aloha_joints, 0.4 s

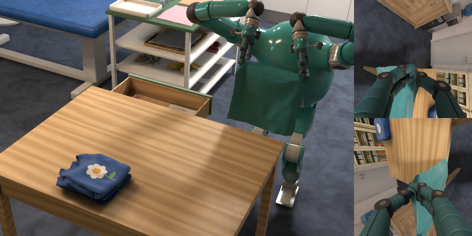R joints 154 70 -70 116 87 -92 -102, 529 -98 1072, 70 9 -71, -71 0 -70, 0, tips 0 -5 146, 12 -1 146, -12 5 148. L joints 165 62 -87 112 -95 110 83, 529 155 1071, 65 38 -66, 71 -1 70, 0, tips 0 2 145, 12 -3 147, -12 -4 148. Torso joints 270. Base. Camera 2281 456 1978, -75 -36 -55, -45 89 2
[2.873, 1.089, -1.522, 1.950, -1.659, 1.912, 1.440, 0.00, 0.000, 0.002, 0.145, 0.012, -0.003, 0.147, -0.012, -0.004, 0.148, 2.679, 1.224, -1.228, 2.021, 1.516, -1.607, -1.783, 0.00, 0.000, -0.005, 0.146, 0.012, -0.001, 0.146, -0.012, 0.005, 0.148, 0.270, 0.000, 0.000, 0.000]

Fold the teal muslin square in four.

[2.873, 1.086, -1.522, 1.947, -1.660, 1.912, 1.441, 0.00, 0.000, -0.014, 0.136, 0.012, 0.011, 0.140, -0.012, 0.012, 0.140, 2.679, 1.223, -1.228, 2.021, 1.516, -1.607, -1.784, 0.00, 0.000, 0.011, 0.137, 0.012, -0.012, 0.140, -0.012, -0.011, 0.140, 0.270, 0.000, 0.000, 0.000]
